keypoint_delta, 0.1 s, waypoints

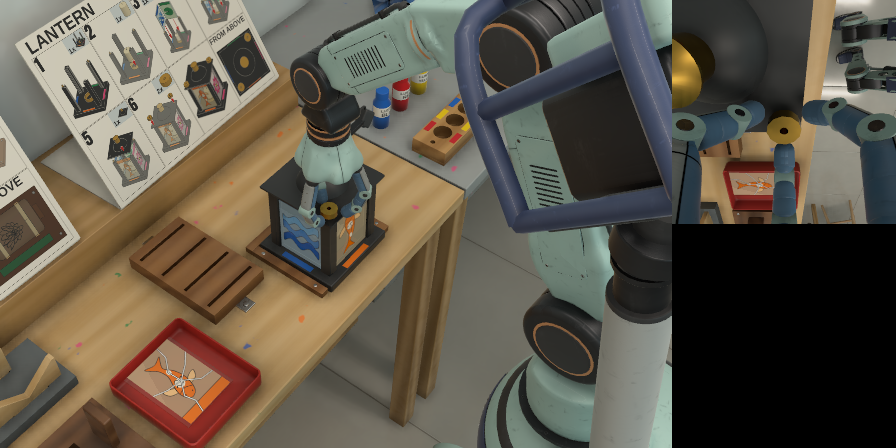R -6 927 863, 0 100 0, 41 0 -91, 35, tips 0 -26 146, 22 12 146, -22 13 146. Base. Camera 1099, 0 74 67, 100 0 0

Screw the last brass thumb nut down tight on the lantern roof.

R500500500495499492506499508t500501500i500500500m500500500 B500500500
